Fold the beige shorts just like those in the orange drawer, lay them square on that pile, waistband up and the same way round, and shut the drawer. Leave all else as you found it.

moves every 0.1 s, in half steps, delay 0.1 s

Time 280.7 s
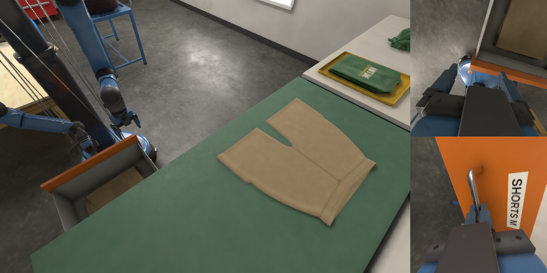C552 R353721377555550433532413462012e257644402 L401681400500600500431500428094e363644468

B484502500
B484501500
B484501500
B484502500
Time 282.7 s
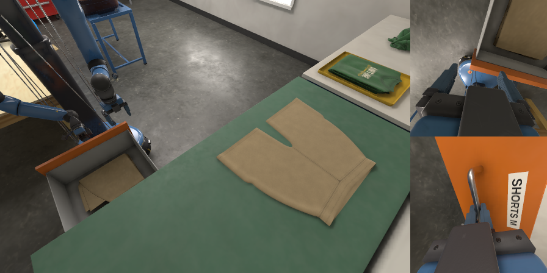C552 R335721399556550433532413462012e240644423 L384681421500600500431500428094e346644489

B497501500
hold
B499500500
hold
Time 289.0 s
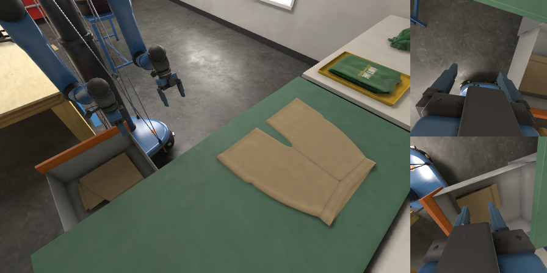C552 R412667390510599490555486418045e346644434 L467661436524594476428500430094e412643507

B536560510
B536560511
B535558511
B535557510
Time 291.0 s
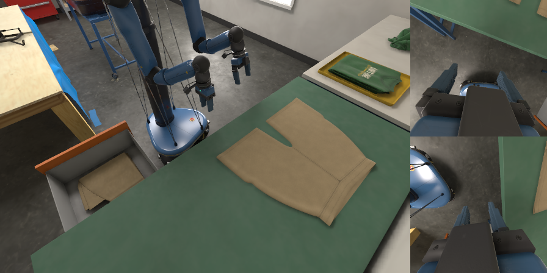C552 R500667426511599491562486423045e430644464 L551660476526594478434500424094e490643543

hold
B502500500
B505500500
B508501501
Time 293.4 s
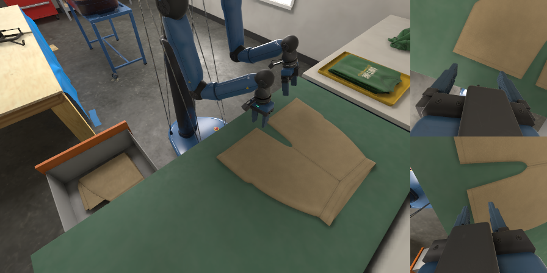C552 R566667397511599492566486426045e494644432 L614660450527594479439500421094e549643513

B536503505
B535503504
B533503504
B531503504
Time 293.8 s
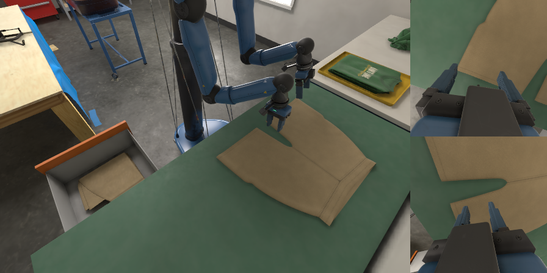C552 R582667391511599492567486427045e509644425 L629661445527594480440500420094e563643507

B530503503
B528502503
B525502503
B522502503
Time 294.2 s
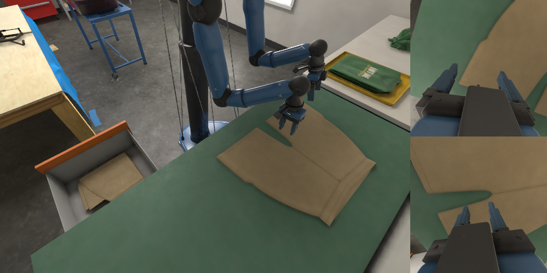C552 R594667387511599492568486428045e521644419 L641661441527594480441500419094e574643502

B519502502
B516501502
B514501502
B511501501
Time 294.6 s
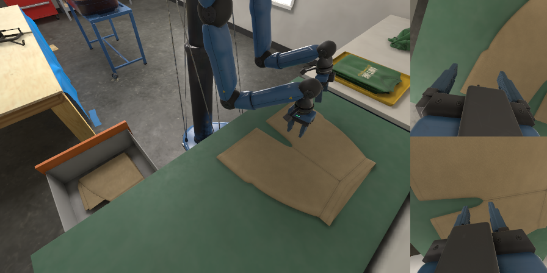C552 R602667384511599492568486428045e528644416 L648661439528594480441500419094e581643499

B507501500
B504500500
hold
hold
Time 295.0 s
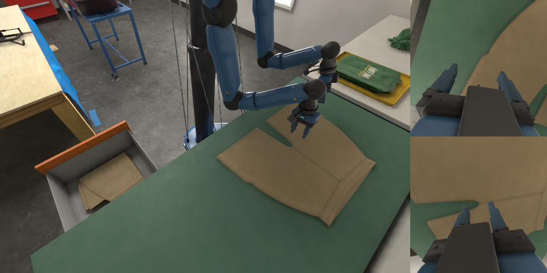C552 R604667383511599492568486428045e530644415 L650661438528594480441500419094e583643499

hold
hold
hold
R500502500 L500504500
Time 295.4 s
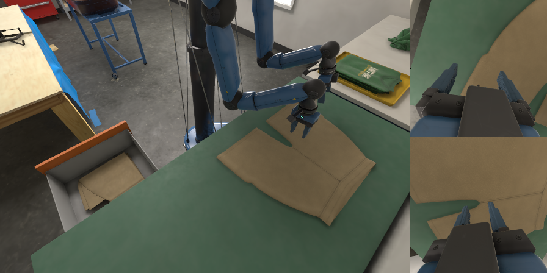C552 R603667383511599492568486428045e530644415 L650660438528594480441500419094e583643499

R500514500e500514500 L500514500e500514500
R500530500e500532500 L500530500e502532499
R500540500e500542500 L500540500e500542500
R500540500e500542500 L500540500e500542500
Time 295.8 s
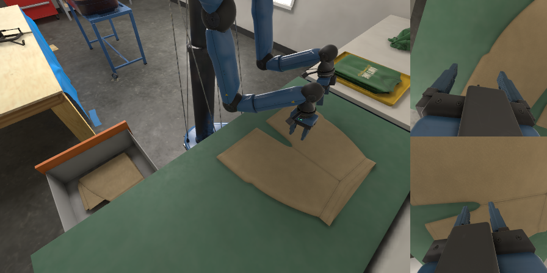C552 R603673383511599492568486428045e530650415 L649667438528594480441500419094e583649499

R500532500e502536499 L500530500e502536499
R500516500e502520499 L500514500e502518499
hold
hold
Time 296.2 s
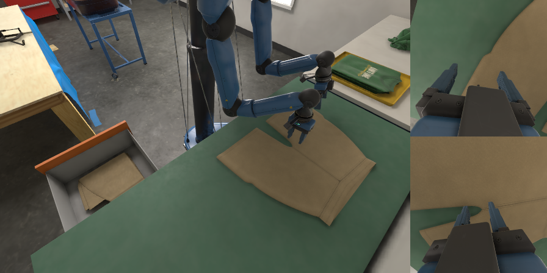C552 R604678383511599492568486428045e530655415 L650671438528594480441500419094e583653498

R498500501
hold
R500500500500500500512 L500500500500500500462
R506498498499506498500 L497500502
R515496493500514497500 L495502504500502500500
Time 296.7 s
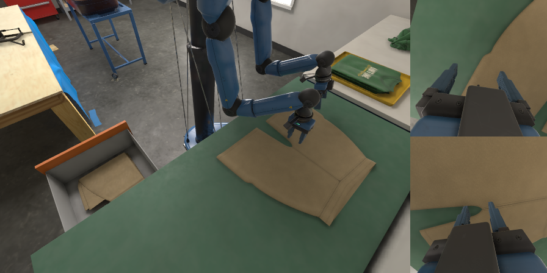C552 R604678383511599492568486428045e530654415 L650671438528594480441500419094e583653499

R519496492502516496500 L494502505501502502500
R522496493501518494500 L494502505501502502500
R524494492499520496500 L492502506501504502500
R525494490499520496500 L492502509
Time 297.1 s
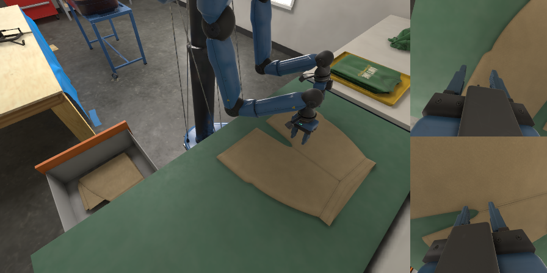C552 R608677382514599491557484419045e534653414 L648671439527594480440500420056e582654500

R527496492499520493500 L493504508501502502500
R527496492499522493500 L492504506501504502500
R530496489501524494500 L491502507
R531496488501524494500 L489502509501504502500
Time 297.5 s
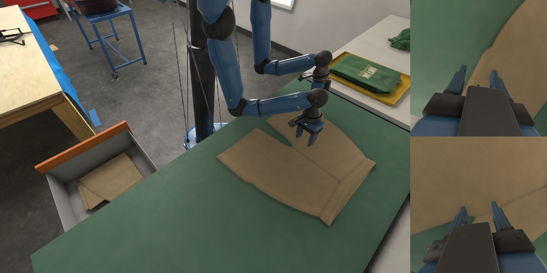C552 R614676379516598488542482411057e538652412 L646672440525595480438500422056e580654501

R531496488499524493500 L491504507
R531496488499524493500 L492504509501504502500
R534496489499524493500 L490504510501504502500
R536496487499524493500 L489504509501504502500
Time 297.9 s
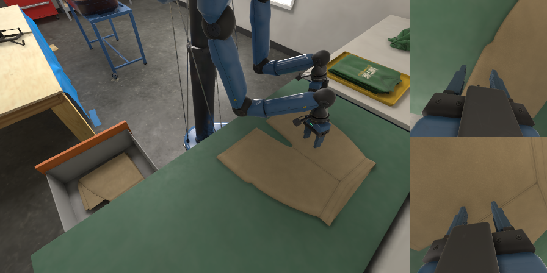C552 R621675377518597485524481405057e543650411 L644673442523595480436500424056e579655503

R536498487499526493500 L489504509501504502500
R537498486499526493500 L489502509501504502500
R537498486499526493500 L490504510503504500500
R539498485499526493500 L489504511503504500500
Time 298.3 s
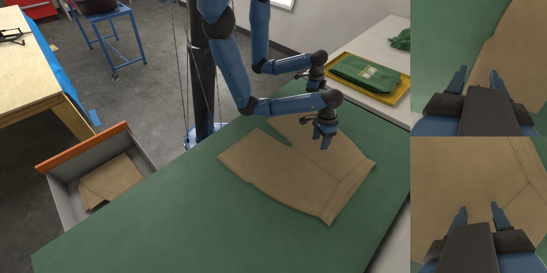C552 R630675374520596481503480402057e549647410 L642674444522596481433500426056e577655504

R539498485499526493500 L487504510501504502500
R539498485499528493500 L489504509501504502500
R540498486501526492500 L490504510501504502500
R542498485501524489500 L490504510501504502500
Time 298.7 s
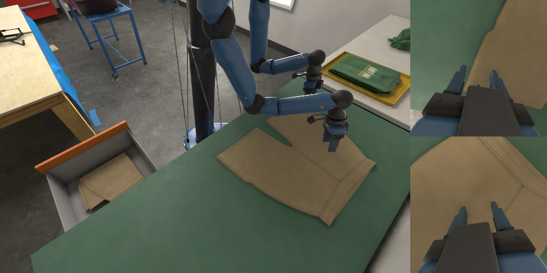C552 R639675370520595477481480404057e556643408 L639675446521596481431501428056e575656506

R542500485501524489500 L489504509501504502500
R542500485501524489500 L489502509501504502500
R542500485502524486500 L489502509501504502500
R542502485502522486500 L489504509501504502500
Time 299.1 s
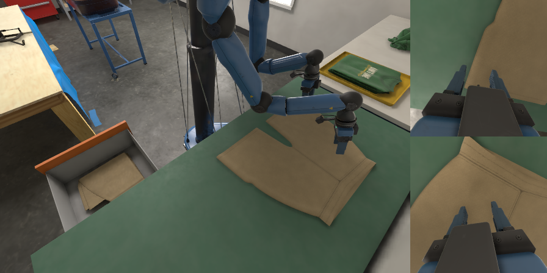C552 R648675367523594474462484409057e561639406 L637676448519596482429501430056e574656508

R542502485501522489500 L490504510502504503500
R542504485501522489500 L492504509
R543504487501520489500 L491502507501504502500
R540502486501520489500 L491502507
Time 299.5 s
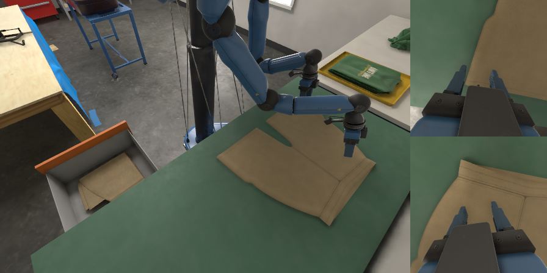C552 R658676364527592471446489417057e568634405 L635677450517597482427500432056e572656509

R540502486500520490500 L493502508501502502500
R539504488500518490500 L492502506501504502500
R537504486501518489500 L492502506
R535504486503518490500 L492504506500502500500
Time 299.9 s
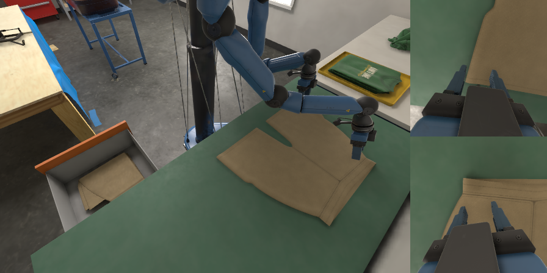C552 R667677361529590467433495426057e574628403 L633677452515597483425500434056e571657510

R533502487501516492500 L492502506501502502500
R531502488501516492500 L494502505501502502500
R521502494501510494500
L498500501
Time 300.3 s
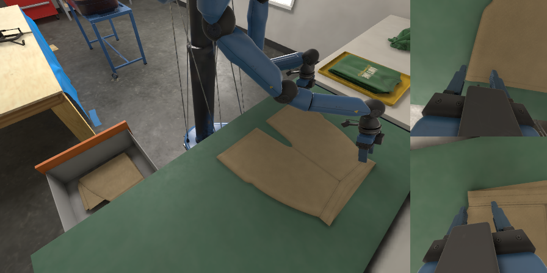C552 R674678358530588465424500435057e580621402 L632678453515597483424500435056e570657511

hold
hold
R500506500498500501500 L498508501498500501500
R503512500497500502500 L500516503
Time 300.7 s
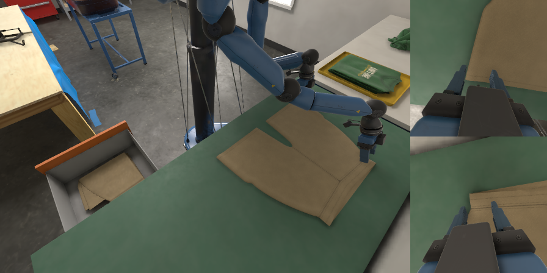C552 R674678358530588464424500435057e580620402 L632678453514597483424500435056e570657511

R503514500497500502500 L500520503498500504500
R503514500498500504500 L500520503498500504500
L500512503498500501500
hold
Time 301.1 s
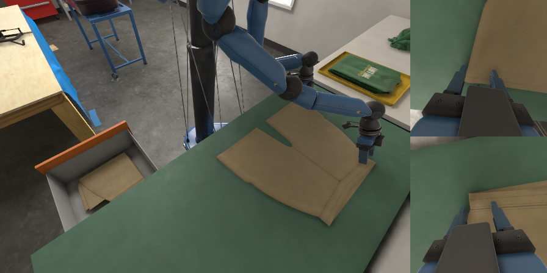C552 R675681358528588463424497435057e583617402 L632682454512598481424497435056e569657513

hold
hold
hold
R500502500 L500502500
L500504500
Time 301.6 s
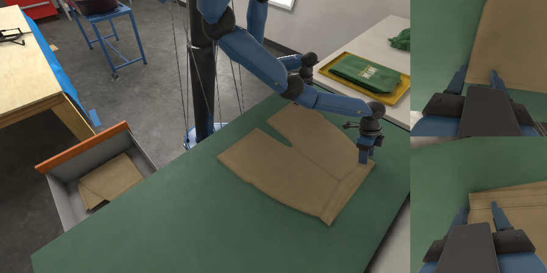C552 R675681358528588463424497435057e583617402 L631682454512597481424497435056e569657513

R500502500 L500504500
L500504500
R498502501 L498504501
R498504501 L498504501
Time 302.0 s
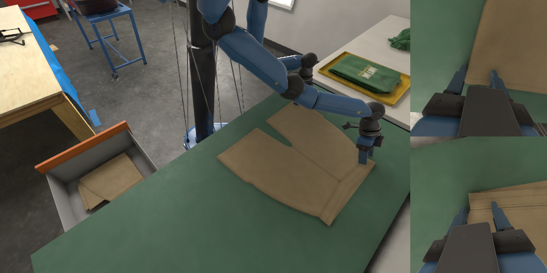C552 R675682358528588463424497435057e583617402 L632684454512597481424497435056e568657513

R500504500 L500504500
R500502500 L500504500
R500502500 L500504500
L500504500
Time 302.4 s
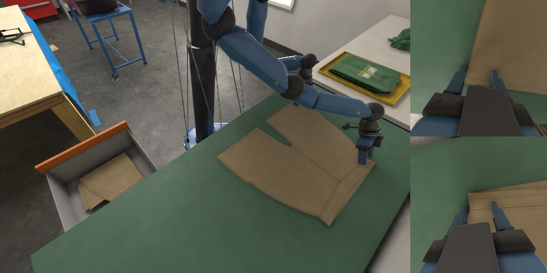C552 R675683358528588463424497435057e583617402 L631685454512597481424497435056e568657513

R500500500 L500506500
R500504500
R500506500
R500506500
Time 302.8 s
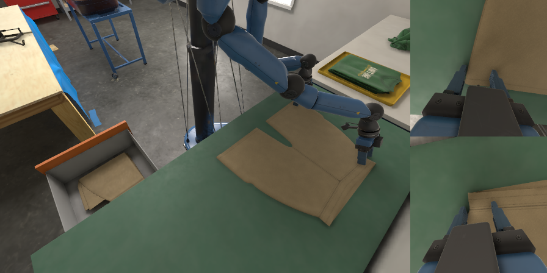C552 R675683358528588463424497435057e583616402 L631685454512597481424497435056e568657513

R500508500
R500508500
hold
hold
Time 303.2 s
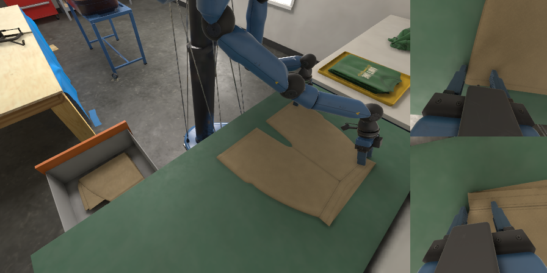C552 R675684358529588463424497435057e583616402 L631685454512597481424497435056e568657513

R499508498498500501490 L499506498500500500490
R495508497498500501490 L498506497500502500490
R494508495500500500490 L494506495501502502490
R492510493 L492506493
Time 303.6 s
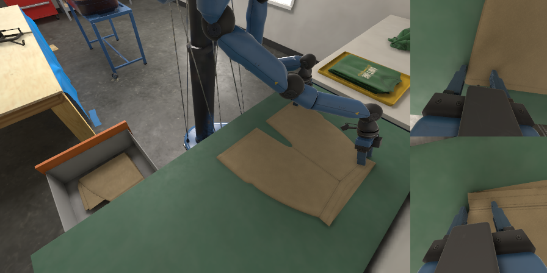C552 R675684358529588462424497435048e582618402 L631685454512597481424497435056e568657513

R491508492500500503490 L491506492500500500500
R488508491500500503490 L492506493500500500490
R488508491500500503490 L492506493500500500490
R490508490 L492506493502500499490
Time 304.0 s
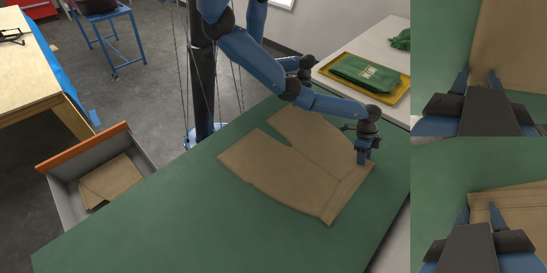C552 R673684357529588462424497435044e581620402 L629685452512597480424496435041e567657514

R491508492500500503490 L492506493503500500490
R491508492500500503490 L494508495501500502490
R492510493500502500490 L495506497500500500490
R496510495500502500490 L497506500500500500490
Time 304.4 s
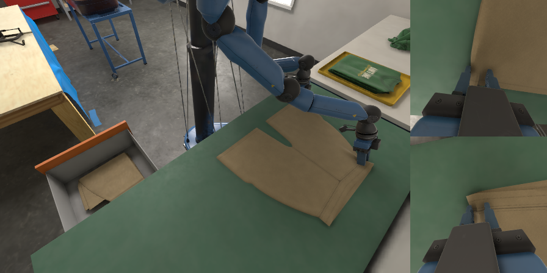C552 R672684356529588462424497435025e579621401 L628685451512597480424496435026e567657514

R498508497500500503490 L500506500503500500490
R499508498500500503491 L500506500503500500490
R499510498500500500492 L501506502500500500490
R499510498500500500495
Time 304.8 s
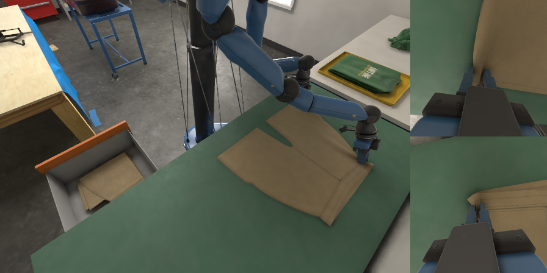C552 R672684355529588462424497435009e579621401 L628685451512597480424496435018e567657514

R499510498501500502495 L498508501503500500491
L500508500503500500491
L500508500501500502494
L500508500501500502494
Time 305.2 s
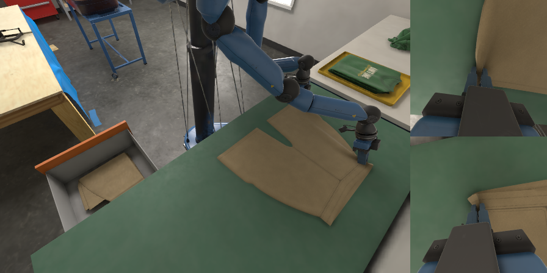C552 R671684355528588462424497435007e580621401 L628685451512597480424496435011e567657514

L501508502500500500494
L501508502500500500495
L501508502503500500495
L501508502503500500495
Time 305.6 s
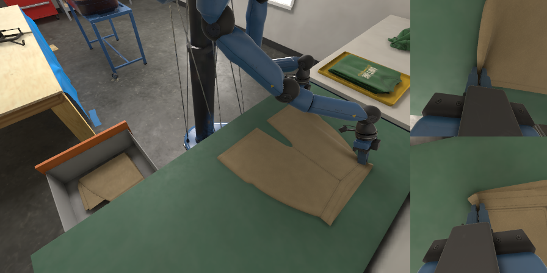C552 R671684355528588462424497435007e580621401 L628685451512597480424497435009e567657514

hold
R500508500 L500504500
R500504500 L496494498499500498500
R499500498 L494482495496500498500
R499494498 L489472493495500497500
